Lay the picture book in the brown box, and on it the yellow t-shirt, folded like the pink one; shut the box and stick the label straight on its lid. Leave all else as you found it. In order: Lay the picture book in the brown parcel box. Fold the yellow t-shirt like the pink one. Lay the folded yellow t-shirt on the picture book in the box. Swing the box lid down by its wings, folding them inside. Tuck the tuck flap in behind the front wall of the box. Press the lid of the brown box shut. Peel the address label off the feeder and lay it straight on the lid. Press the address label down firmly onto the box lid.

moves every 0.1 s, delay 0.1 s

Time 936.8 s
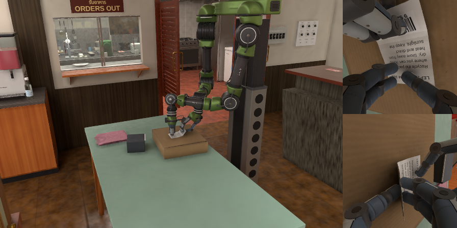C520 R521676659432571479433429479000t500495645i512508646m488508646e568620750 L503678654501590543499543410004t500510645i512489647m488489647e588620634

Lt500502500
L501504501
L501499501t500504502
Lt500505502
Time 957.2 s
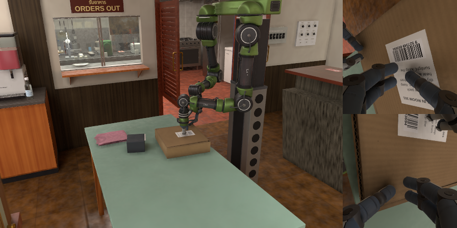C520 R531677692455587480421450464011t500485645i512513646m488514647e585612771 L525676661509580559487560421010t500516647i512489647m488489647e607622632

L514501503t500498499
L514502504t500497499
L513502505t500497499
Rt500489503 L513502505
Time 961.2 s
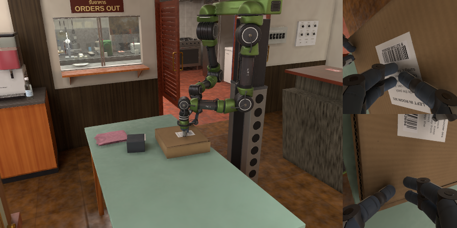C520 R531677692454586480421449465012t500485646i512513646m488514647e585612771 L523679656510580560487561422001t500507644i512489647m488489647e605622632

Rt500488502 L486509495
L486508495
L485508495
Rt500489503 L485509495
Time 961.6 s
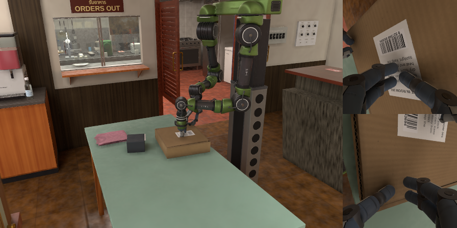C520 R531677692454586479421449465013t500484645i512513646m488514647e585612771 L518678655510580560487561422002t500508644i512489647m488489647e601622632

L486509495
Rt500490503 L486508497
R500504500 L487508499
L488507502
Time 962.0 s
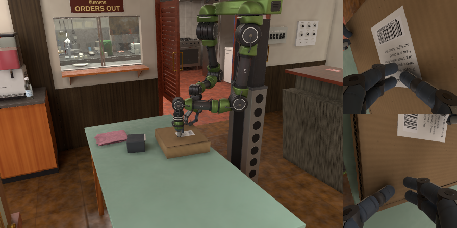C520 R531677692454586480421449465012t500484645i512513646m488514647e585612771 L514678654510580560487561422003t500509644i512489647m488489647e597621632

L490506505
L493505507
Rt500490504 L494505509
L494504509
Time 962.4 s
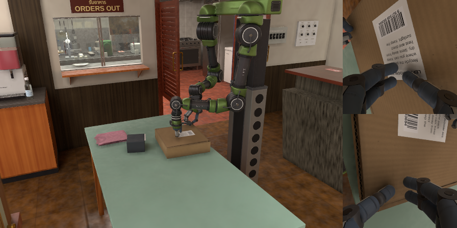C520 R531677692454586480421450464012t500485645i512513646m488514647e585612771 L512677655510580559487560421009t500515646i512489647m488489647e594621632

L493503510
L493503510t500527504
L494503510t500524504
L495503510t500520503
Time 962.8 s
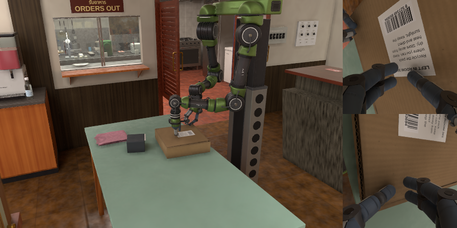C520 R531677692454586480421450464011t500485646i512513646m488514647e585612771 L511676657510580559487560421015t500521648i512489647m488489647e593621633

L495503510t500517503
L497502510t500513502
L502502509t500509502
Rt500490503 L506501507t500505501
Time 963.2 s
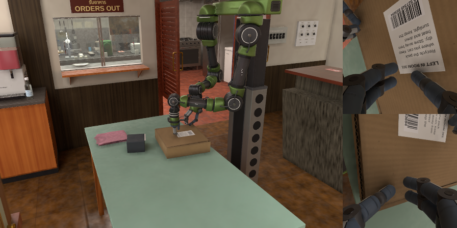C520 R531677692454587480421450464012t500485646i512513646m488514647e585612771 L509675660510580559487559421020t500526649i512489647m488489647e592621633

L510501505t500501501
L513501504t500498500
Rt500490502 L514501503t500495499
L513500503t500493498
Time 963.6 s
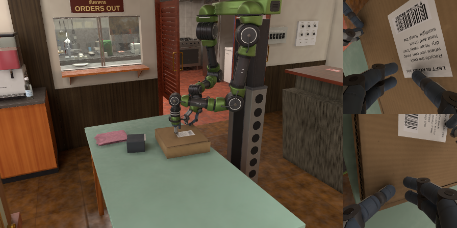C520 R531677692455587480421450464012t500485646i512513646m488514647e585612771 L512674662509580559487560421020t500526650i512489647m488489647e596621633

L512500503t500490497
L512501503t500490497
L512502504
L513503505t500496499
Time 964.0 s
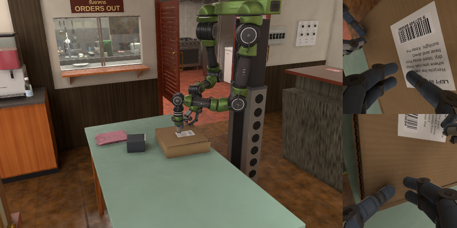C520 R531677692454587480421450464012t500484645i512513646m488514647e585612771 L517675663510580559487560421009t500515646i512489647m488489647e599622633

L513503505
L512504505
L512504505
Rt500491503 L512503506
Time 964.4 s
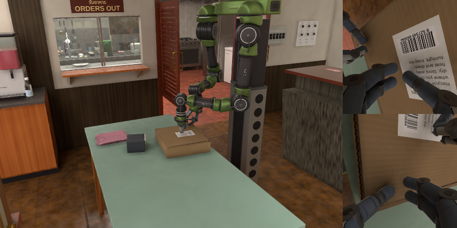C520 R531677692454587480421450464012t500484645i512513646m488514647e585612771 L521676665510580559487560421006t500512646i512489647m488489647e603622632

L513503506
L513503505
L513504505
L512503505
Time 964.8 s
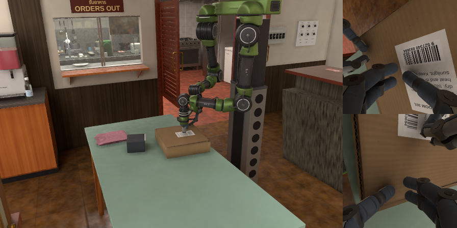C520 R531677692454587480421450464012t500485645i512513646m488514647e585612771 L525677667509580559487560421006t500512646i512489647m488489647e607622631

L513503505
L513503505
L513504505
Rt500491504 L512504505
